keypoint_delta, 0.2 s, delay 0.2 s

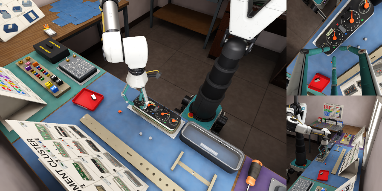R -22 606 434, 0 100 0, -39 0 -92, 37, tips 0 -24 199, 23 13 200, -21 12 199. Base. Camera 684, 0 79 62, 100 0 0

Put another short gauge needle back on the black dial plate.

R411540497508500489490500509t500500500i499500500m500500500 B500500500
